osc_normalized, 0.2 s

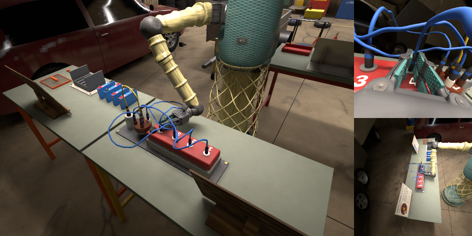R 801 -256 143, 88 -47 2, -47 -88 0, 14. Camera 1478 141 815, -71 -33 -63, -40 92 -4

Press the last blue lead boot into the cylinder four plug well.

[-0.002, 0.000, -0.029, 0.000, 0.000, 0.000, 1.00]
